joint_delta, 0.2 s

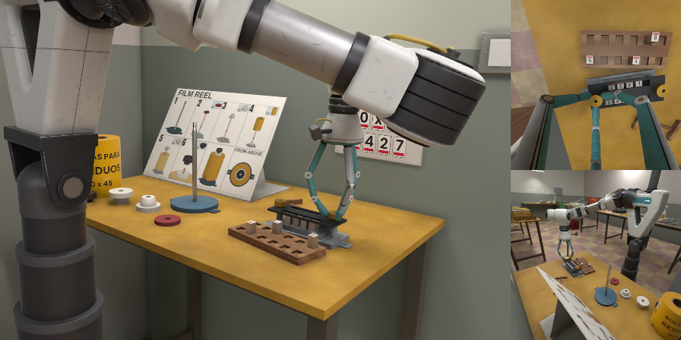R joints 52 55 -55 105 -110 97 166, 466 -243 866, -1 1 -100, 57 82 0, 22, tips 0 -16 199, 14 10 199, -16 9 199. Torso joints 378. Base. Camera -329 -737 1162, 73 65 -23, 67 -74 3

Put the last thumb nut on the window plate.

R518506475499509487204502t500498500i501500500m499501500 B500500500
